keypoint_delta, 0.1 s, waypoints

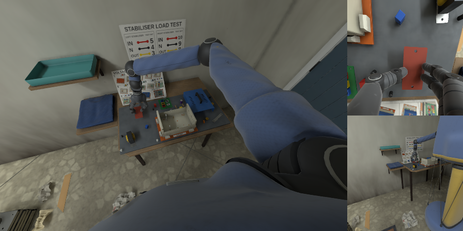R -267 726 604, -9 100 -2, -95 -10 -29, 35, tips 0 -5 174, 15 52 179, -15 52 179. Base. Head -17 53. Camera 1589, 0 80 60, 100 0 0

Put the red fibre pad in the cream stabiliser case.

R500453500487498495514501503t500506496i500493500m500493500 B500500500 E504500
